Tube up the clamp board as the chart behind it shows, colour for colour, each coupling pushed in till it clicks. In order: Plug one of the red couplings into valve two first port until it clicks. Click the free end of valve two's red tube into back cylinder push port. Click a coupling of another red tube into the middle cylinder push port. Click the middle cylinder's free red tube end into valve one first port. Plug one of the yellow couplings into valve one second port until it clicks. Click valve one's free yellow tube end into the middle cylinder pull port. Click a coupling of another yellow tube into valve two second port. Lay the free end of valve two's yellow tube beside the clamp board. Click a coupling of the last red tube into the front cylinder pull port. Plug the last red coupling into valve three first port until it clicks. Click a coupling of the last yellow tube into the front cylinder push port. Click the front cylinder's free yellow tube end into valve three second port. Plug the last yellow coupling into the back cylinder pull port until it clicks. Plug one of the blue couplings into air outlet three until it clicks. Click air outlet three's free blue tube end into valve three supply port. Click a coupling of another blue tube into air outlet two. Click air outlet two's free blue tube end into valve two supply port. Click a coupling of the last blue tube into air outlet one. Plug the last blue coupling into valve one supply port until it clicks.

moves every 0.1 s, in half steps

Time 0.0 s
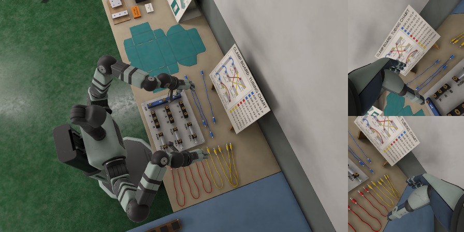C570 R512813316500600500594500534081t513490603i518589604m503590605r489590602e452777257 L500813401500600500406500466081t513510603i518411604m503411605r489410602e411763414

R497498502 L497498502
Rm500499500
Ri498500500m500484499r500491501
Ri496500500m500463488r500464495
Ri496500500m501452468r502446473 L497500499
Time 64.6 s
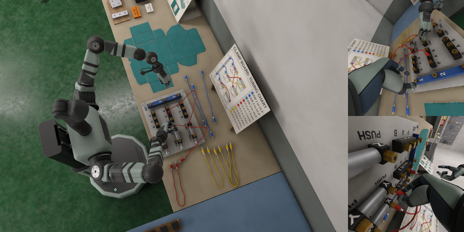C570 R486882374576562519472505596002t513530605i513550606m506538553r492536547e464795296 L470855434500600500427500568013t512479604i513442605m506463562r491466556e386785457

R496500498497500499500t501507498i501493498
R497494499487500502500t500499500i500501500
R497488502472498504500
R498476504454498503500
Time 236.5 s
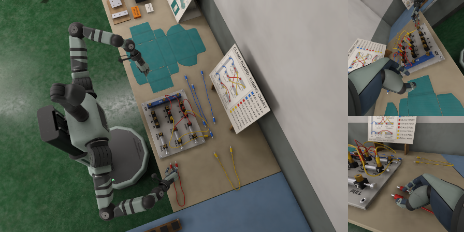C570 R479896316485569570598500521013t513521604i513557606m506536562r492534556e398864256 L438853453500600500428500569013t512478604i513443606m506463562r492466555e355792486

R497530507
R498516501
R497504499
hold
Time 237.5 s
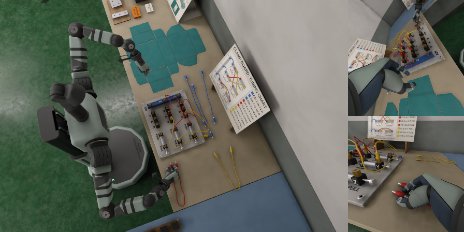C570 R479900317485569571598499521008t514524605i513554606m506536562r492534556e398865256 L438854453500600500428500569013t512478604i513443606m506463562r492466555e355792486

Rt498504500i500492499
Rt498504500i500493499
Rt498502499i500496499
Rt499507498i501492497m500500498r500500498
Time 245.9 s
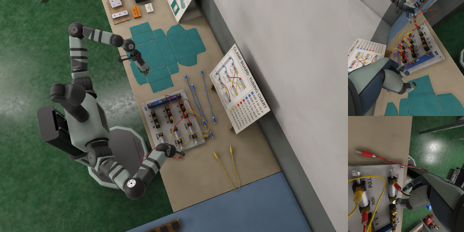C570 R472874347510567574435561454013t513521605i513558605m506536562r492534556e444797279 L438854453500600500428500569013t512478604i513443606m506463562r492466555e355793486

hold
hold
hold
hold
R497500499
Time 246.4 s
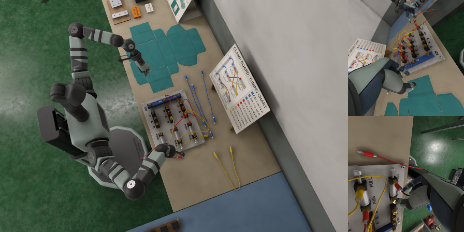C570 R472874347511566574435561455013t513521605i513558605m506536562r492534556e444797278 L438853453500600500428500569013t512478604i513443606m506463562r492466555e355793486

R498502497
R498502497
hold
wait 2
R498500501
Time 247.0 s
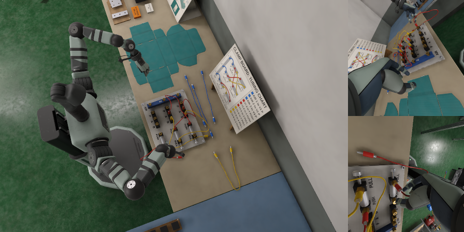C570 R472874346511566574435561455013t513521605i513558605m506536562r492534556e444797278 L438854453500600500428500569013t512478604i513443606m506463562r492466555e355793486

R502500503
R502502503
R500506500
R496510498
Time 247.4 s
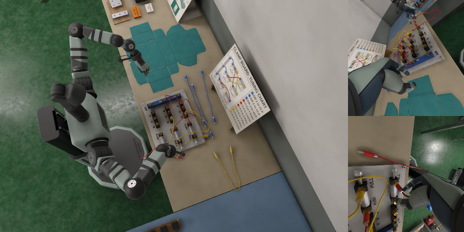C570 R472875347511566574435561455013t513521605i513558605m506536562r492534556e444797279 L438854453500600500428500569013t512478604i513443606m506463562r492466555e355793486

R493512497i500499500
R493514497
R496514498i500504501
R497514499
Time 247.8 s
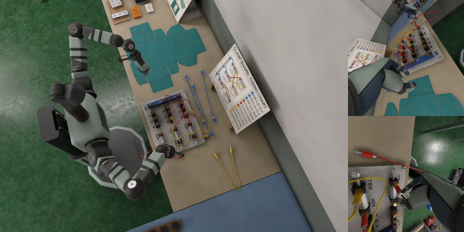C570 R471877346511566574435561455009t513522605i514549603m506536562r492534556e444798278 L438853453500600500428500569013t512478604i513443606m506463562r492466555e355793486

R497514499i499510502
R499516498i499513503
R499516498i498516504
R499516498i498519504
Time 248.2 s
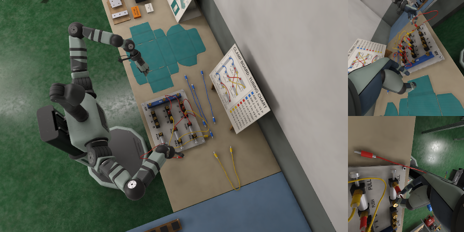C570 R471878346511566574435562455007t513522605i514546602m506537562r492534556e445799278 L438853453500600500428500569013t512478604i513443606m506463562r492466555e355793486

R500518500i498522505
R500520500i497525505
R501520502i497528505
R503522501i497531504
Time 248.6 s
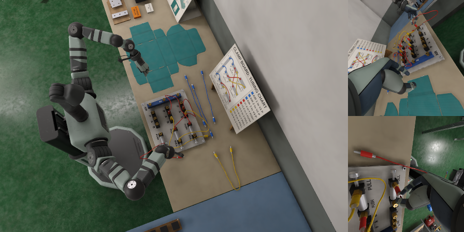C570 R470878346511566575436562455006t513522605i514544602m506537562r492534556e445799278 L438853453500600500428500569013t512478604i513443606m506463562r492466555e355793486

R503524501i497534504
Ri497537503
Ri497540503
Ri497543502
Ri497544502
Ri497545501
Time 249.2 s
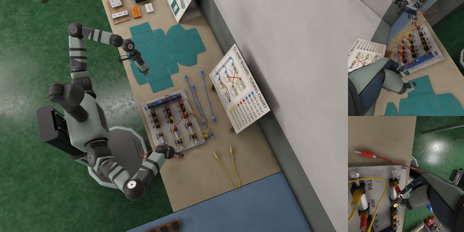C570 R471878346511565575436562455007t513522605i514545602m506537562r492534556e445799278 L438853453500600500428500569013t512478604i513443606m506463562r492466555e355793486

hold
Ri498544501
hold
hold
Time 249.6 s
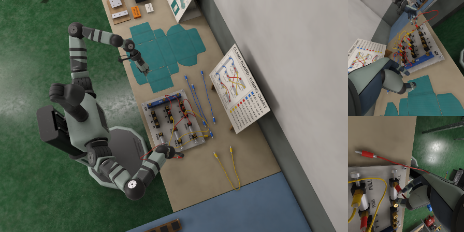C570 R471878347511566575436562455010t513522605i513552604m506537562r492534556e445799278 L438853453500600500428500569013t512478604i513443606m506463562r492466555e355793486

R499520498
R506498487500500500500
R511474473501498497500
R519460466510484489500i500512499
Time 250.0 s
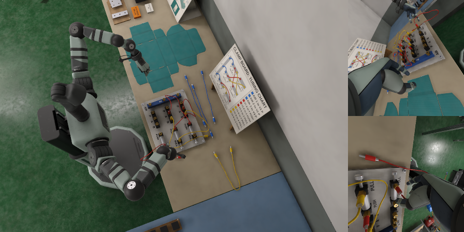C570 R474875343510565575438563454028t513522605i512587604m506537562r492534556e443798277 L439854454499600500428500569013t512478604i513443606m506463562r492466555e355793486

R521456467516468480500i500479502
R520464475520456475500i501472502
R518474484523452473500i501478500
R518482488524450470500i501489499
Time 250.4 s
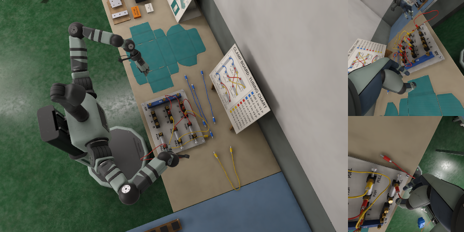C570 R477867339494552586467580450014t513522605i513560606m506537562r492534556e439796273 L438853453500600500428500569013t512478604i513443606m506463562r492466555e355793486

R518484491522450469500
R516486492521448467500
R512490492520450465500
R512492492520450465500
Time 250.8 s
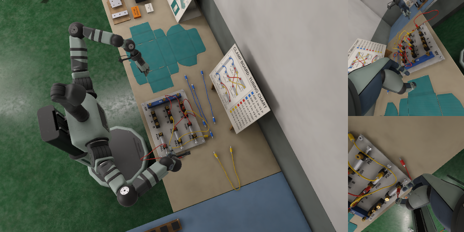C570 R480864337473542587507591458013t513522605i513558605m506537562r492534556e437796271 L438853453500600500428500569013t512478604i513443606m506463562r492466555e355793486

R513494494519450464500
R514496493516452463500
R513498494516452463500
R511500495515452461500
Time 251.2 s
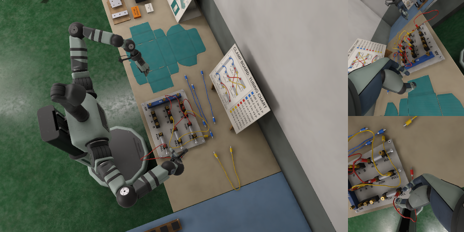C570 R483864335455541579540589476013t513522605i513558605m506537562r492534556e436797270 L438853453500600500428500569013t512478604i513443606m506463562r492466555e355793486

R509502496514454460500
R509502496514454460500
R508502497513454458500
R506504498510454457500
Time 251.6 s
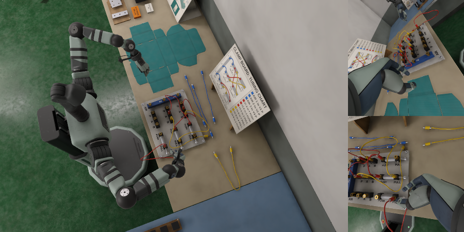C570 R485865334443550566568573504013t513522605i513558605m506537562r492534556e435798269 L438853453500600500428500569013t512478604i513443606m506463562r492466555e355793486

R504506499509454456500
R503506501509456456500e499512491
R502506499508458454500
R501506497505458453500
